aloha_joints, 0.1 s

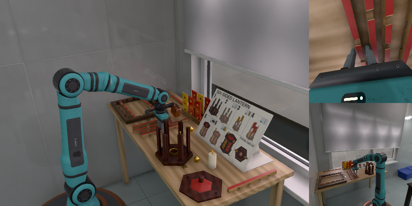R joints -1 0 117 0 63 10, 621 15 17, 0 0 -100, 15 99 0, 30. Base. Camera -173 -1218 833, 48 78 -40, 84 -54 -6
[-0.025, 0.008, 2.040, 0.005, 1.091, 0.173, 0.27, 0.000, 0.000, 0.000]

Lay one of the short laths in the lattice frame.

[-0.027, 0.008, 2.041, 0.001, 1.091, 0.177, 0.27, 0.000, 0.000, 0.000]
